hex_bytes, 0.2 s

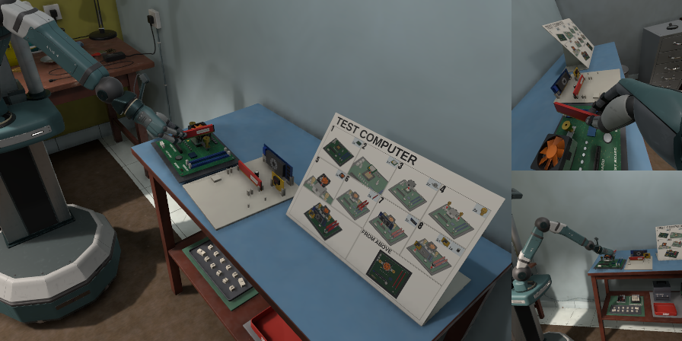R -227 624 1038, 67 62 41, 40 17 -90, 2, tips 16 37 124, 21 55 125, 4 54 125. Base. Camera 735, 0 59 81, 100 0 0

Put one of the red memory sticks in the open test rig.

8489038D17F76B563EFFF800800800800800800800800800800800800
